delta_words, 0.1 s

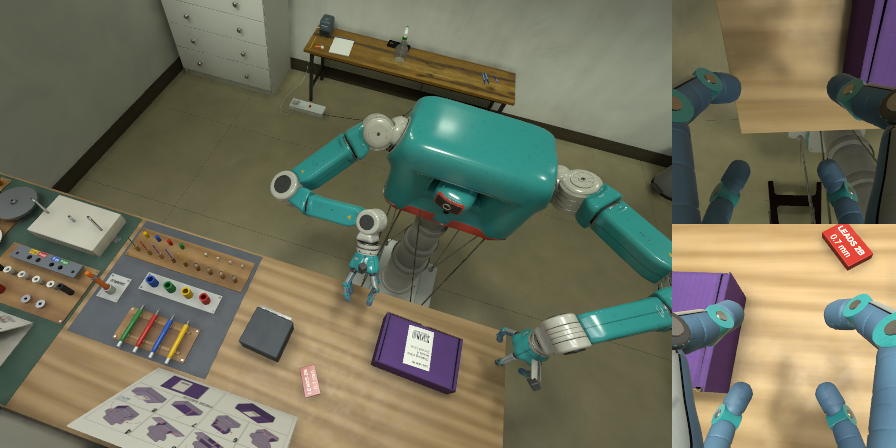R 140 902 320, -8 66 -75, -52 61 60, 66, tips 0 -40 123, 40 0 123, 0 40 123, -40 0 123. L 527 883 167, 0 100 -1, -90 0 -43, 70, tips 0 42 123, 42 0 123, 0 -42 123, -42 0 124. Base. Camera 1077, 7 85 52, 100 -8 0

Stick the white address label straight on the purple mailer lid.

done
